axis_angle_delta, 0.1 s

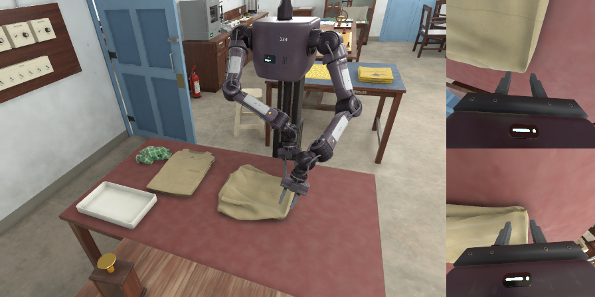R 342 188 80, 34 23 -91, -18 97 17, 40. L 555 249 81, 42 -17 -89, -17 95 -26, 40. Base. Camera 1368 514 932, -68 -48 -55, -54 84 -7

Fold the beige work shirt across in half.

right position: -0.3 -1.2 1.6; rotation: -0.99 -0.09 0.09 0.6; gripper: 4.1
left position: 0.0 -0.8 1.6; rotation: 0.97 0.25 -0.01 0.7
base: 0.0 0.0 0.0
